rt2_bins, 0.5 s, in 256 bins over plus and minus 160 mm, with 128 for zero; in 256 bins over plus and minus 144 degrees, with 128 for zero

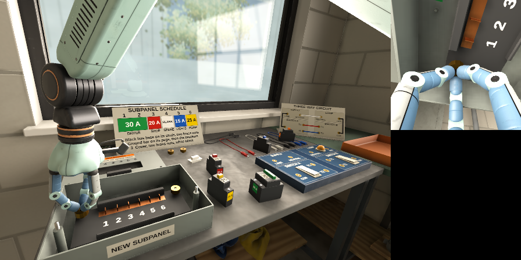R 426 359 49, 0 8 -100, -96 27 2, 5, tips 0 -11 146, 9 5 146, -9 5 146. Base. Camera 32 279 330, 86 -41 -30, -42 -91 5

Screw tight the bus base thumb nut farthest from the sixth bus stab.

0 128 129 115 127 126 160 244 128 128 128 128 128 128 128 128 128 128 128 128
